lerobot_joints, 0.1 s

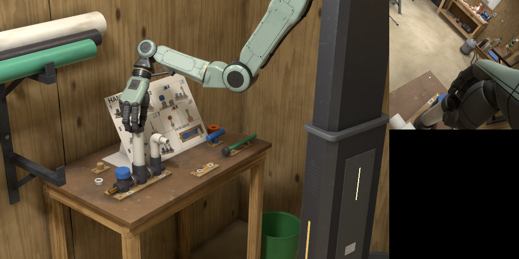R joints -30 24 79 39 -100 -82, 468 371 1007, -1 2 -100, -50 87 2, 35, tips 20 30 149, 31 83 150, 8 84 150, -14 51 68. Torso joints 835. Base. Camera -1163 1301 1801, 75 -53 -40, -58 -81 0
{"j1.pos": -30.0, "j2.pos": 23.8, "j3.pos": 79.3, "j4.pos": 38.8, "j5.pos": -100.1, "j6.pos": -81.8, "grip.pos": 30, "thumb_x.pos": 19.5, "thumb_y.pos": 29.7, "thumb_z.pos": 148.5, "index_x.pos": 30.8, "index_y.pos": 83.4, "index_z.pos": 149.7, "middle_x.pos": 7.9, "middle_y.pos": 83.6, "middle_z.pos": 149.7, "ring_x.pos": -13.6, "ring_y.pos": 51.3, "ring_z.pos": 67.7, "t1.pos": 835.2, "forward.pos": 0.0, "left.pos": 0.0, "turn_left.pos": 0.0}

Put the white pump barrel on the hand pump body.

{"j1.pos": -30.0, "j2.pos": 23.8, "j3.pos": 79.0, "j4.pos": 38.7, "j5.pos": -99.8, "j6.pos": -82.0, "grip.pos": 18, "thumb_x.pos": 22.5, "thumb_y.pos": 58.1, "thumb_z.pos": 139.5, "index_x.pos": 28.9, "index_y.pos": 69.2, "index_z.pos": 145.9, "middle_x.pos": 7.6, "middle_y.pos": 68.8, "middle_z.pos": 144.7, "ring_x.pos": -13.6, "ring_y.pos": 50.5, "ring_z.pos": 68.1, "t1.pos": 835.2, "forward.pos": 0.0, "left.pos": 0.0, "turn_left.pos": 0.0}
